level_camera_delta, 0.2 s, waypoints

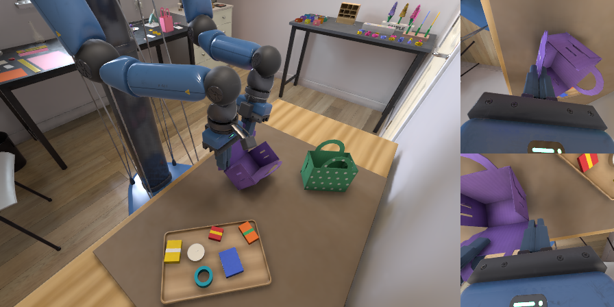R -11 427 407, 0 100 0, -64 0 -77, 4. L 48 425 508, -22 94 -26, 77 0 -64, 5. Base. Camera 552, 1 69 72, 100 -2 0

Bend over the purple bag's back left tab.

R503500505500501500511 L500500500500500500501 B500500500
